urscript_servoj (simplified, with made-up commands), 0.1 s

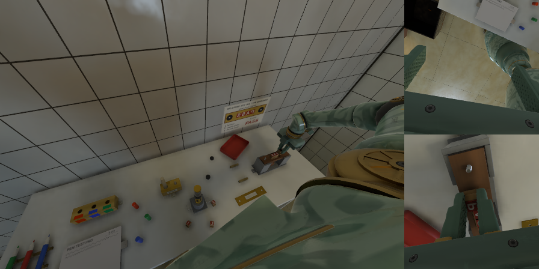R joints 67 88 -108 75 -91 55 -113, 266 -650 906, 1 0 -100, -98 18 -1, 15. L joints 128 -11 72 80 -13 158 28, 341 457 1450, 0 0 -100, 0 -100 0, 110. Torso joints 447. Base. Head -31 45. Camera 103 -42 1487, 60 -37 -71, -52 -85 0
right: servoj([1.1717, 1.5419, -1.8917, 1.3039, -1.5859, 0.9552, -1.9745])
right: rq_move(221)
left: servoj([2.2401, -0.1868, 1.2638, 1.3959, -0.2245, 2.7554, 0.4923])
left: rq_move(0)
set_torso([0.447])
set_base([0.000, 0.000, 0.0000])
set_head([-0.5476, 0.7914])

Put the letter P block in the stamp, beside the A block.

right: servoj([1.1692, 1.5432, -1.8927, 1.3152, -1.5922, 0.9485, -1.9606])
right: rq_move(255)
